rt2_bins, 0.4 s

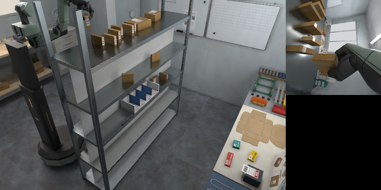R 134 -698 1009, -41 -59 -70, 79 -61 5, 26, tips 20 34 148, 31 78 150, 9 78 149, -13 51 67. Base. Camera -942 -1929 1440, 67 45 -58, 56 -83 1

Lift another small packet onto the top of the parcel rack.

0 106 99 81 141 128 211 230 128 128 128 128 128 128 128 128 128 128 128 128 128 128 128
